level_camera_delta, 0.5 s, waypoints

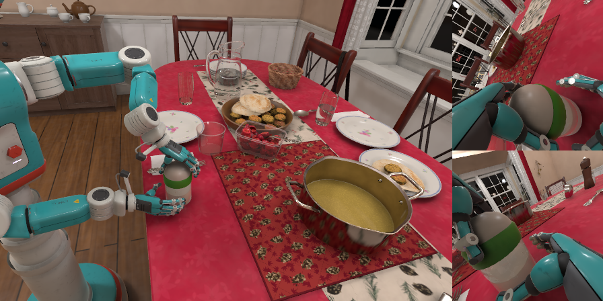R -107 494 489, 61 17 77, 79 0 -62, 63, tips 10 -13 78, 14 75 79, 3 76 80, -8 76 77, -19 74 64. L -91 448 512, 0 100 0, -100 0 6, 63, tips 10 12 79, 14 -76 78, 3 -78 78, -8 -79 76, -18 -76 62. Camera 1298, 4 58 81, 100 -7 0

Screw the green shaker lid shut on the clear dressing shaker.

R500500500500500500499t500500500i500500499m500500500r500500499l501499500 L500504500t500506497i500498499m500499500r500500500l500500500
